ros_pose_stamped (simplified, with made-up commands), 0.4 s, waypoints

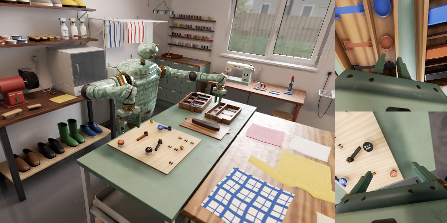R 432 -527 175, 1 0 -100, -21 -98 0, 110. L 581 416 85, 0 -1 -100, -95 30 0, 31. Base. Camera 1129 -1267 757, -48 77 -42, 83 55 7
right_pose: {position: {x: 0.4324, y: -0.5267, z: 0.1745}, orientation: {x: -0.995, y: 0.103, z: -0.004, w: 0.001}}
right_gripper: {position: 0.1100}
left_pose: {position: {x: 0.5810, y: 0.4163, z: 0.0849}, orientation: {x: 0.590, y: -0.807, z: 0.003, w: 0.004}}
left_gripper: {position: 0.0309}
base: {forward: 0.0000, left: 0.0000, turn_left: 0.000}

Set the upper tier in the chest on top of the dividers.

right_pose: {position: {x: 0.4324, y: -0.5267, z: 0.1744}, orientation: {x: -0.995, y: 0.103, z: -0.004, w: 0.002}}
left_pose: {position: {x: 0.6272, y: 0.3885, z: 0.0722}, orientation: {x: 0.703, y: -0.711, z: 0.004, w: -0.001}}
left_gripper: {position: 0.0279}
base: {forward: 0.0000, left: 0.0002, turn_left: 0.000}
